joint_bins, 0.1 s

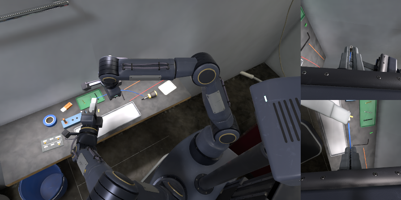R joints -37 43 9 61 -34 84 155, 516 57 239, 25 -8 -97, 92 -29 26, 1. L joints 2 19 -11 118 -76 -57 123, 530 130 229, 68 -73 -5, 5 -2 100, 5. Torso joints 422. Base. Camera 106 310 966, 31 -41 -86, -73 -68 7

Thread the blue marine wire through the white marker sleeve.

128 129 128 127 128 128 128 6 128 128 128 128 128 128 128 16 128 128 128 128
